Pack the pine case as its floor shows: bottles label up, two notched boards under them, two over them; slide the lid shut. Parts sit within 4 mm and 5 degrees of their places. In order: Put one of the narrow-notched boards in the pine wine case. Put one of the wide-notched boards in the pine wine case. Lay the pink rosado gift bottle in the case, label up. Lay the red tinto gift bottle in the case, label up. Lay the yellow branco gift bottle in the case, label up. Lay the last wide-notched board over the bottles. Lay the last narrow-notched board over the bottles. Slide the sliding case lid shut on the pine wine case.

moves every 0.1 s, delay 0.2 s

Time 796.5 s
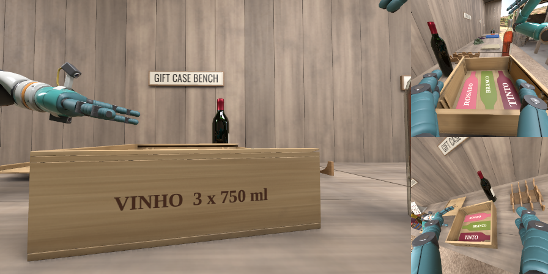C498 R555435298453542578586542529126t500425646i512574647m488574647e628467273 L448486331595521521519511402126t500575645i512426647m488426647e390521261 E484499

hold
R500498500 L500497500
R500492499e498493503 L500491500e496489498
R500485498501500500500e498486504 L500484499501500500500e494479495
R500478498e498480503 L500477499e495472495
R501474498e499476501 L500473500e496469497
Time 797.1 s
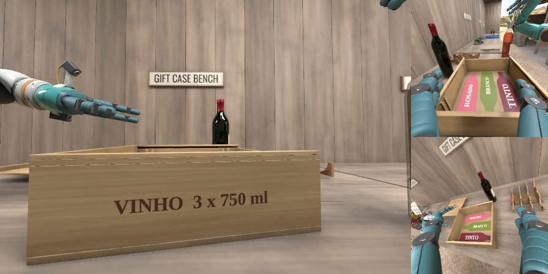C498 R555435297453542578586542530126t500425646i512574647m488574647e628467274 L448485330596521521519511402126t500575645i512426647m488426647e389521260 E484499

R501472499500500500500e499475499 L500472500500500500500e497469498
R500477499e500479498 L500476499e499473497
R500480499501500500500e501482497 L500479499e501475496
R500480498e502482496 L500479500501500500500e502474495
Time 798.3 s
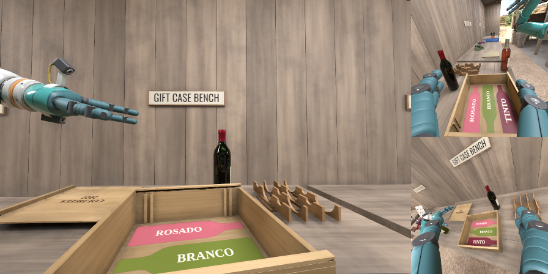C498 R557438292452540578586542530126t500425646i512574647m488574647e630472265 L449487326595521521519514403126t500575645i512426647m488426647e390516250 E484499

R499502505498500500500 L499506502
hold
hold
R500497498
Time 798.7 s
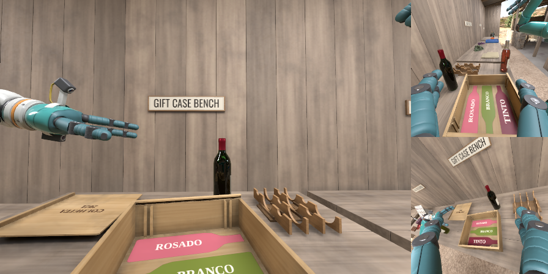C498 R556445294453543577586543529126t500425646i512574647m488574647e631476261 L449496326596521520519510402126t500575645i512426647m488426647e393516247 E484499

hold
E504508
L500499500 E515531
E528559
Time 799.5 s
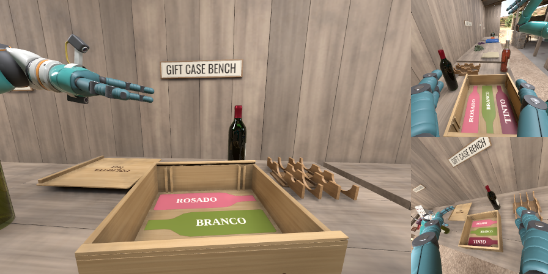C512 R563439286462542582588543519126t500425646i512574647m488574647e634471244 L460489330597521510507511401126t500575645i512426647m488426647e396511258 E490513

hold
hold
hold
hold
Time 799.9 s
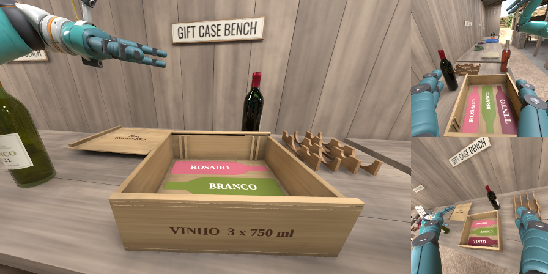C520 R566436281467542585589543514126t500425646i512574647m488574647e635468236 L467486332598521503501511401126t500575645i512426647m488426647e398508264 E494520

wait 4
B500499499
B500497497
B501493494
B501489491
B501486488
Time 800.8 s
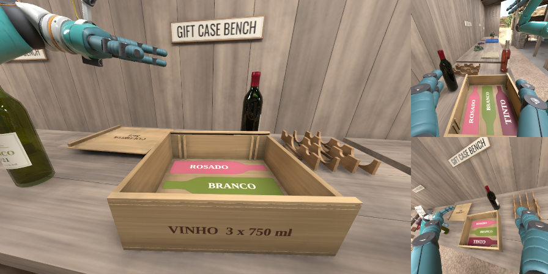C520 R566436281467542585589542514126t500425646i512574647m488574647e635468236 L467486332598521503501511401126t500575645i512426647m488426647e398508264 E494521

B501483485
B501479482
B501476480
B502474478
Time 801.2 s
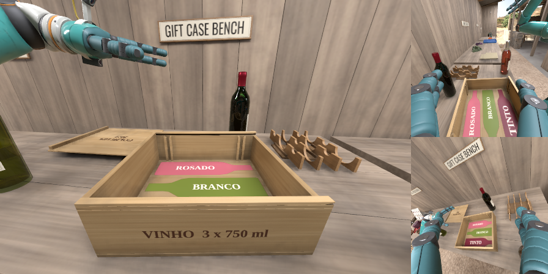C520 R566436281467542585590542514126t500425646i512574647m488574647e634468236 L467486332598521503501511401126t500575645i512426647m488426647e397508263 E494521

B502472475
R500500500 B502469473
B502466471
B502465470
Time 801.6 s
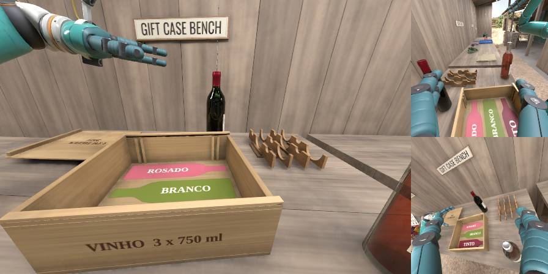C520 R566436281467542585589542514126t500425646i512574647m488574647e633468236 L467486332598521503501511401126t500575645i512426647m488426647e396508263 E494521

B501464468
B501463467
B502462467
B502461467
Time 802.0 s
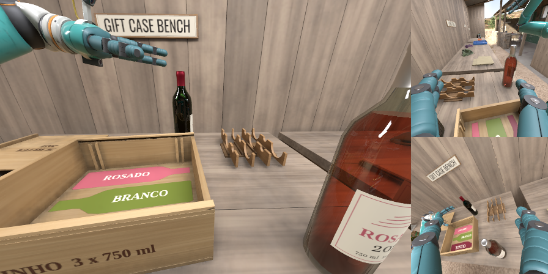C520 R567436281467542585589543514126t500425646i512574647m488574647e632468237 L467486332598521503501511401126t500575645i512426647m488426647e395508262 E494521

B502461467
B502461466
B502462467
B502463468
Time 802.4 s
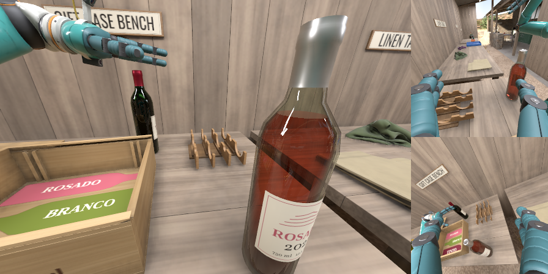C520 R567436281467542585589543514126t500425646i512574647m488574647e632468237 L467486332598521503501511401126t500575645i512426647m488426647e395508262 E494521

B502464469
B502466470
B502468472
B501470474
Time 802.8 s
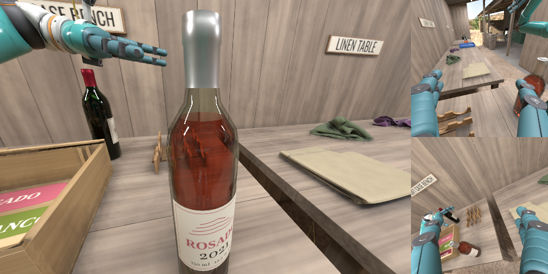C520 R567436281467542585589543514126t500425646i512574647m488574647e633468237 L467486332598521503501511401126t500575645i512426647m488426647e395508263 E494521

B501472476
B502475478
B502478481
B501481484
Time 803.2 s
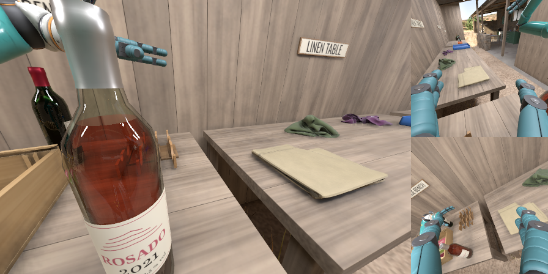C520 R567436281467542585589543514126t500425646i512574647m488574647e633468236 L467486332598521503501511401126t500575645i512426647m488426647e396508263 E494521

B501484486
B501488489
B501491492
B500495496
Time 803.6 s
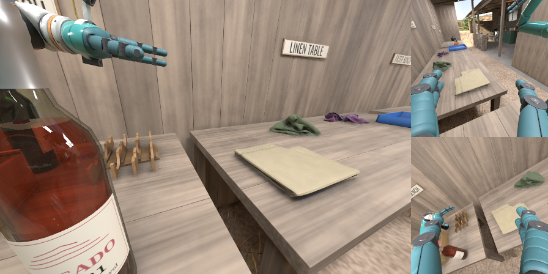C520 R567436281467542585589543514126t500425646i512574647m488574647e634468236 L467486332598521503501511401126t500575645i512426647m488426647e397508264 E494521

hold
hold
hold
hold
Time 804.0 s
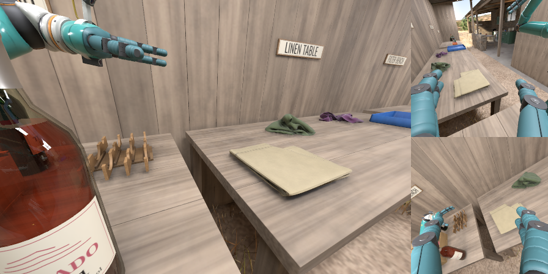C520 R567436281467542585589543514126t500425646i512574647m488574647e635468235 L467486332598521503501511401126t500575645i512426647m488426647e398508264 E494521

hold
hold
hold
E503500
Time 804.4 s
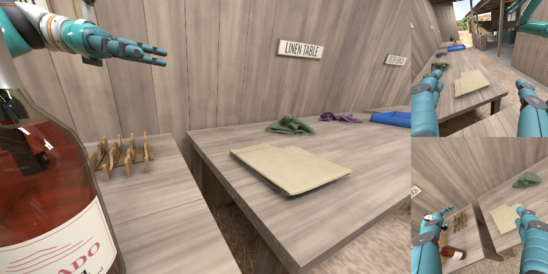C520 R567436281467542585589543514126t500425646i512574647m488574647e635468235 L467486332598521503501511401126t500575645i512426647m488426647e398508264 E494521

E520500
E550500
E584500
E613500
E628500
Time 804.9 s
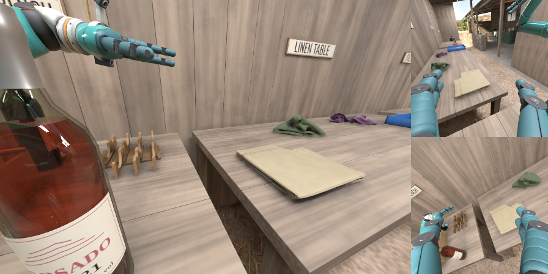C520 R570436275474542587590543507126t500425646i512574647m488574647e635468225 L475486334598521496494511401126t500575645i512426647m488426647e401508271 E499521

E628500
E612500
E582500
hold
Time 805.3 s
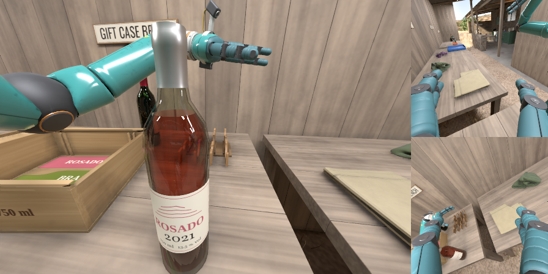C520 R584436233519542589582543462126t500425646i512574647m488574647e616468157 L529486330583521449446511417126t500575645i512426647m488426647e434508312 E528521

hold
hold
hold
hold
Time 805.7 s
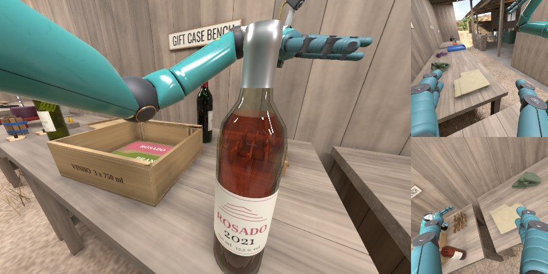C520 R582436208543542580568543441126t500425646i512574647m488574647e591468127 L556486317566521428425511435126t500575645i512426647m488426647e459508326 E544521

hold
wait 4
L498503504499497502500t500492500i500509500m500509500
L496507510499492505500t500488500i500512500m500512500
L494513518498486509500t500489500i500511500m500511500
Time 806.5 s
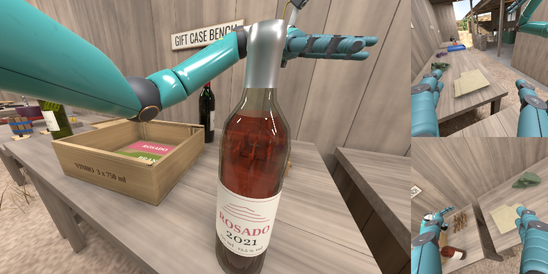C520 R581436208544542580568543440126t500425646i512574647m488574647e590468126 L556486317566521428425511435126t500575646i512426647m488426647e460508326 E544521

L492518524497481512500t500491500i500511500m500511500
L490521528497478514500t500493500i500511500m500511500
L490521530497477515500t500494500i500511500m500511500
L490522530497477515500t500494500i500511500m500511500
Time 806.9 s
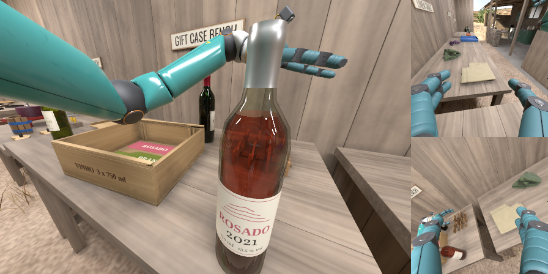C520 R581436208544542580568543440126t500425646i512574647m488574647e590468126 L554493326577529443441498419101t500560646i512442647m488442647e451509327 E544521

L490522530497477515500t500494500i500511500m500511500
L491522530497476515500t500493500i500511500m500511500
L491522530497476515500t500492500i500511500m500511500
L491522530496476515500t500491500i500512500m500512500
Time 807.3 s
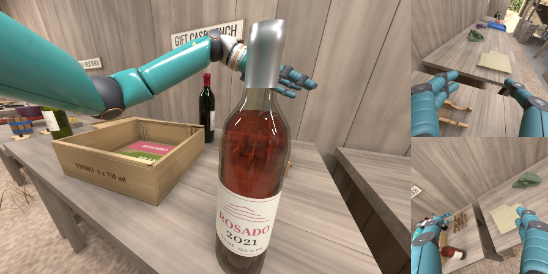C520 R581436208544542580568543440126t500425646i512574647m488574647e590468126 L549503340584546471475485404080t500553646i512456647m488456647e439507329 E544521

L491521530496476515500t500491500i500512500m500512500e497489504
L492522530497476515500t500491500i500512500m500512500
L492522531497476516500t500490500i500506500m500506500
L492521531497477516500t500489500i500506500m500506500
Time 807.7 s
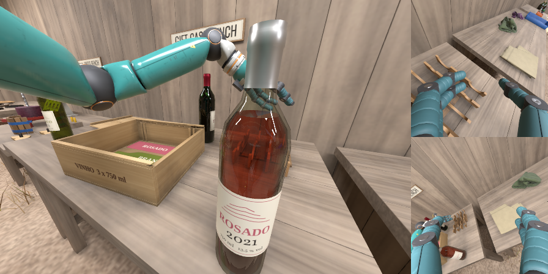C520 R581436208544542580568543440126t500425646i512574647m488574647e590468126 L545513354577563497515478404056t500542646i512469647m488469647e434502331 E544521

L493521530497477515500t500488500i500504500m500504500
L494521529497477514500t500494499i500502499m500502499
L494520528497478514500t500491498i500508498m500508498
L493520528497478514500t500496500i500501500m500501500
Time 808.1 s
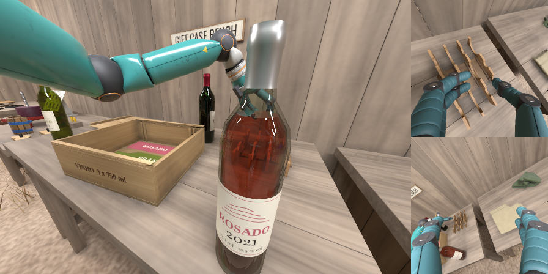C520 R581436208544542580568543440126t500425646i512574647m488574647e590468126 L542523368558579518552481416036t500529646i512477647m488477647e439497333 E544521

L494520528497478514500t500492498i500505499m500505499
L495519527497480513500t500483494i500512496m500512496
L495517526498481512500t500500501i500498501m500498501
L495513519499486510500i500494502m500494502
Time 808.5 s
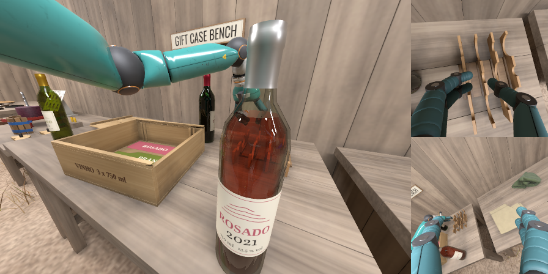C520 R581436208544542580568543440126t500425646i512574647m488574647e590468126 L538532380533590528579491439023t500521644i512481646m488481646e450494333 E544521

L497508512499491506500t500508503
L499504506500495503500
hold
L500500500
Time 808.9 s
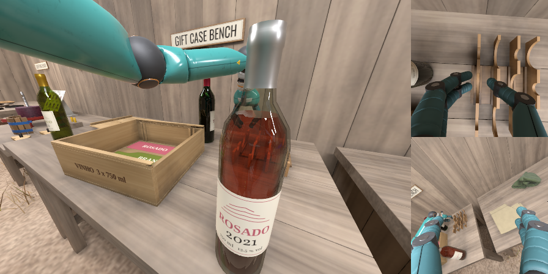C520 R581436208544542580568543440126t500425646i512574647m488574647e590468126 L536537388516594531589500455026t500522646i512479647m488479647e463490331 E544521

hold
hold
hold
L501506503t500498499i500502499m500502499
L502513507t500491497i500507498m500507498
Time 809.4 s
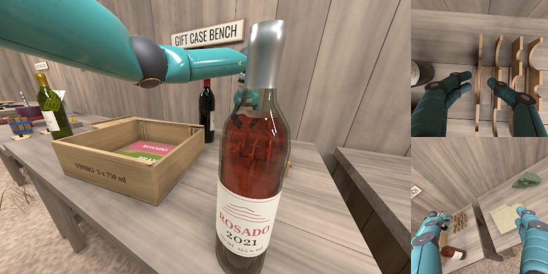C520 R581436208544542580568543440126t500425646i512574647m488574647e590468126 L536537388515594531590501456027t500523645i512478647m488478647e463490331 E544521

L503520509t500497499i500503499m500503499
L504523510t500491497i500507498m500507498
L504523509t500503502i500498501m500498501
L503519507t500504502
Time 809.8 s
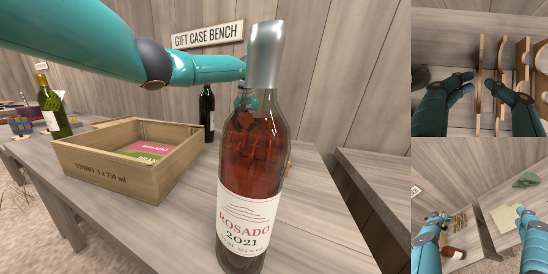C520 R581436208544542580568543440126t500425646i512574647m488574647e590468126 L537543391515594531590500456018t500517644i512482645m488482645e466491330 E544521

L502513505
L501508503
L500504501
hold
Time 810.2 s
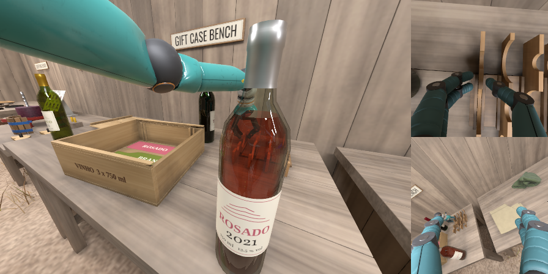C520 R581436208544542580568543440126t500425646i512574647m488574647e590468126 L538551394515594531590500455022t500520645i512481646m488481646e472492327 E544521

L500500500
hold
Lt500496500i500504500m500504500
hold
L501501500t500495500i500505500m500505500
Lt500495500i500505500m500505500
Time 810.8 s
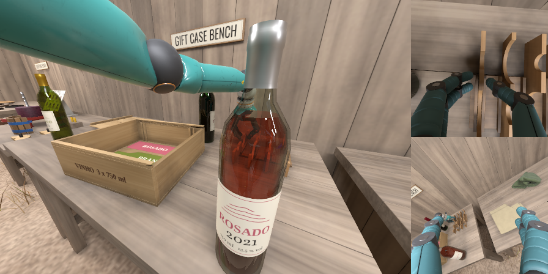C520 R581436208544542580568543440126t500425646i512574647m488574647e590468126 L538552394515594531590501455021t500519645i512481646m488481646e473492327 E544521

L500500500t500496500i500505500m500505500
Lt500495500i500505500m500505500
Lt500495500i500505500m500505500
Lt500501500i500502500m500505500
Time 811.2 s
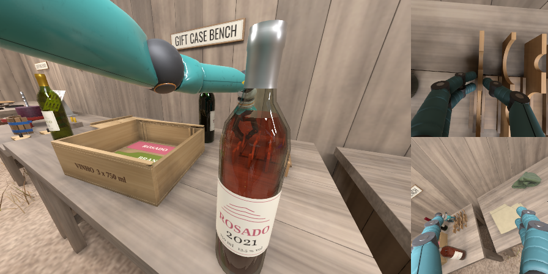C520 R581436208544542580568543440126t500425646i512574647m488574647e590468126 L538552394515594531589501455009t500513645i512487647m488487647e473492327 E544521

Lt500497499i500502499m500502499
Lt500490496i500507497m500506497
Lt500484492i500510495m500509495
Lt500484492i500512495m500511495
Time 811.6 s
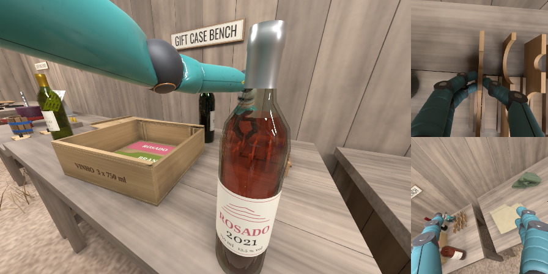C520 R581436208544542580568543440126t500425646i512574647m488574647e590468126 L538552394515594531590501455006t500513646i512490647m488491647e473492327 E544521

Lt500484492
Lt500485493m500512495
L500501500
hold
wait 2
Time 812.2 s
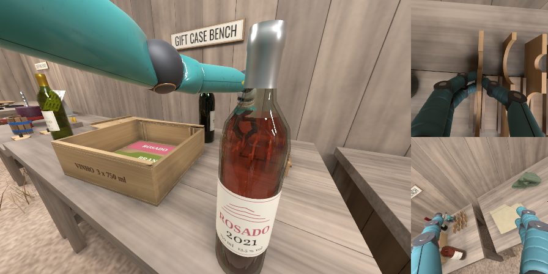C520 R581436208544542580568543440126t500425646i512574647m488574647e590468126 L538552394515594531590501455003t500510645i512490646m488491646e473492327 E544521

L500500501
hold
L501499500
hold
L500498500
L500495500
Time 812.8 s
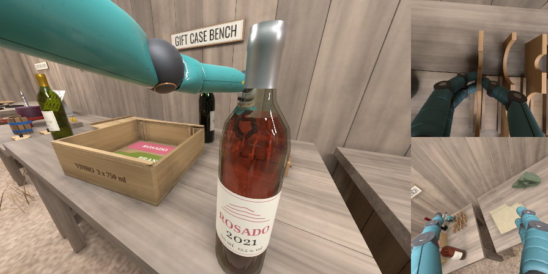C520 R581436208544542580568543440126t500425646i512574647m488574647e590468126 L538552394515594531590501455003t500510645i512490646m488491646e473492327 E544521

L500491500
L500482500
L499474500
L500464500
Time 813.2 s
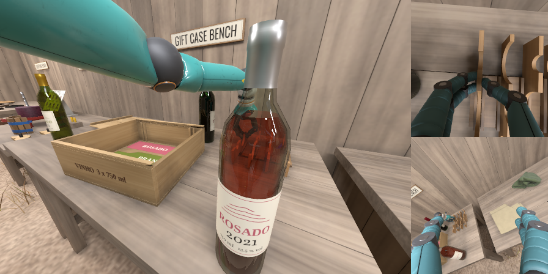C520 R581436208544542580568543440126t500425646i512574647m488574647e590468126 L538550394515594531590501455003t500510645i512490646m488491646e473491327 E544521

L499458499
L495456497499499500500e492486506
L488461493
L475473487498499501500
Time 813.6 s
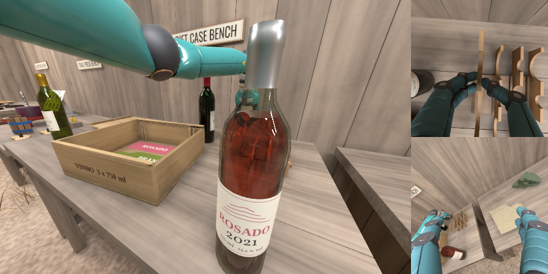C520 R581436208544542580568543440126t500425646i512574647m488574647e590468126 L538535394515594531590500455003t500510645i512490646m488491646e470485329 E544521

L463483480498498501500
L454494475497498501500
L449498473497498501500
L448500472496498501500
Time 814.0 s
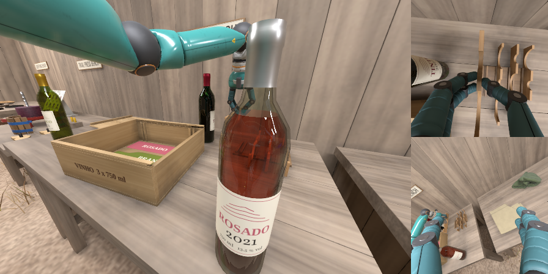C520 R581436208544542580568543440126t500425646i512574647m488574647e590468126 L528522388514594530590500457003t500510645i512490646m488491646e457484334 E544521

L448500472496497502500e446505498
L449500473496497502500e449502495
L450500475496498502500e451497492
L454500477495498502500
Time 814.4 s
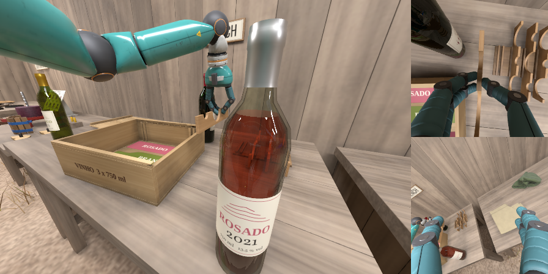C520 R581436208544542580568543440126t500425646i512574647m488574647e591468126 L506521376512596527592500461003t500510645i512490646m488491646e432487335 E544521

L458500479495498502500
L462501481495498502500
L466499483496498501500
L475500487497498501500
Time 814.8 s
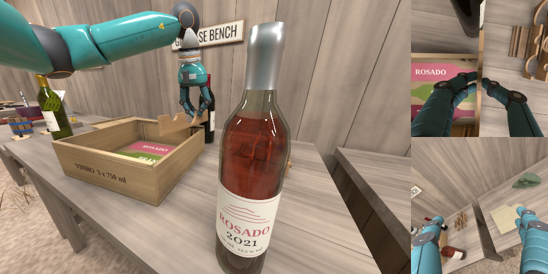C520 R581436208544542580568543440126t500425646i512574647m488574647e590468126 L486521366509597522593500463003t500510645i512490646m488491646e412484331 E544521

L484500492497499501500
L493500497
hold
L500500500
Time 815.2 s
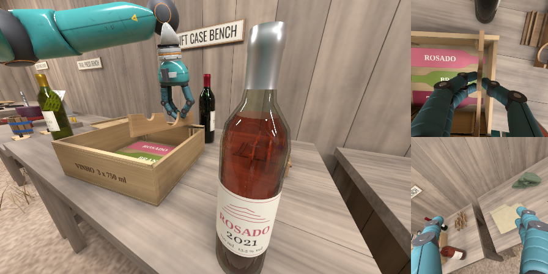C520 R581436208544542580568543440126t500425646i512574647m488574647e590468126 L474521360507598518594500466003t500510645i512490646m488491646e401479327 E544521

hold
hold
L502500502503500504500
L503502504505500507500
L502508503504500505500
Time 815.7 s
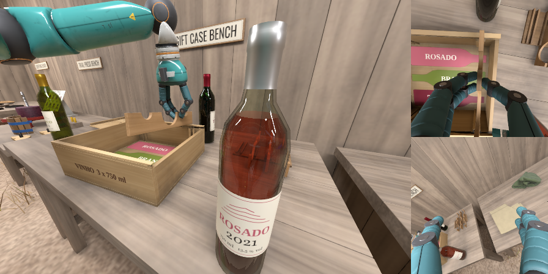C520 R581436208544542580568543440126t500425646i512574647m488574647e590468126 L474520360507598518594500466003t500510645i512490646m488491646e400479327 E544521

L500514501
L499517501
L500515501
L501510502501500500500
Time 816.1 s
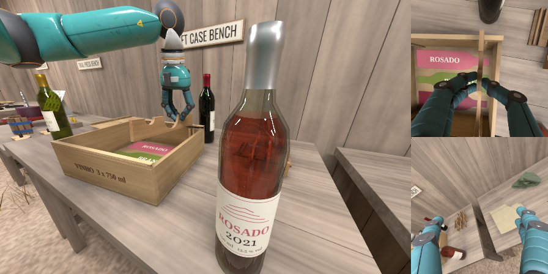C520 R581436208544542580568543440126t500425646i512574647m488574647e590468126 L474524361500597523594508466003t500510645i512490646m488491646e403481328 E544521

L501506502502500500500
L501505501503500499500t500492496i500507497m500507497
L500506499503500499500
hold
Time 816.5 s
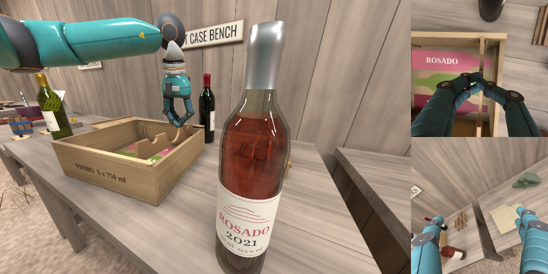C520 R581436208544542580568543440126t500425646i512574647m488574647e590468126 L474528362500597524594508466000t500503642i512496644m488496644e403483328 E544521

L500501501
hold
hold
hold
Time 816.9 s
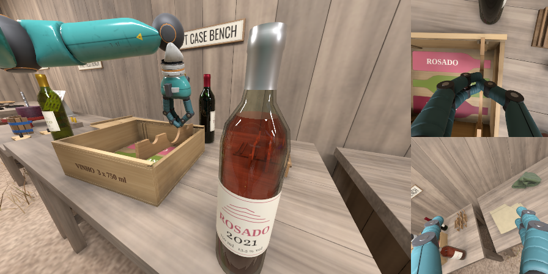C520 R582436208544542580568543440126t500425646i512574647m488574647e590468126 L474528362501596527594509466000t500503642i512496644m488497644e402483328 E544521

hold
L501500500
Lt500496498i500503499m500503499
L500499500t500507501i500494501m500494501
